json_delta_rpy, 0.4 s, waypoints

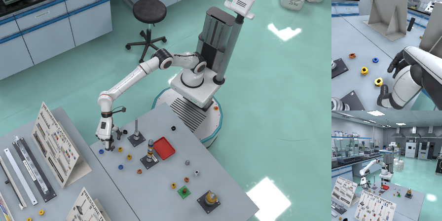R 813 -51 57, -11 41 -91, 97 24 0, 26, tips 24 33 154, 23 100 156, 9 62 105, -14 57 94, -31 56 84. Base. Camera 1403 615 1805, -47 -28 -84, -61 79 8

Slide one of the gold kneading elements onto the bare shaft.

{"arm": {"position": {"x": 4.2, "y": 8.9, "z": -16.4}, "rotation": {"roll": 0.1, "pitch": -0.4, "yaw": 1.8}, "thumb": {"thumb_x": -0.8, "thumb_y": 0.4, "thumb_z": 0.0}, "index": {"index_x": 0.1, "index_y": 0.2, "index_z": -0.3}, "middle": {"middle_x": -0.1, "middle_y": 0.2, "middle_z": -0.5}, "little": {"little_x": 0.2, "little_y": 0.0, "little_z": -0.1}}}
